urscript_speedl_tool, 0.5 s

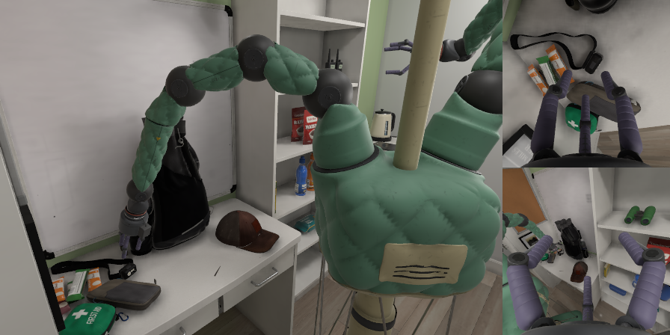R 494 -20 1133, -97 7 23, 18 -40 90, 102. L -417 586 823, -34 93 12, 82 23 52, 52. Camera 706, 0 34 94, 100 0 0

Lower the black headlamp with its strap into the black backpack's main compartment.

speedl(in_tool([0.000, 0.000, 0.000, 0.00, 0.00, 0.00]), a=5) # right
rq_move(0) # right
speedl(in_tool([-0.016, 0.011, 0.127, -0.04, 0.00, -0.07]), a=5) # left
rq_move(91) # left
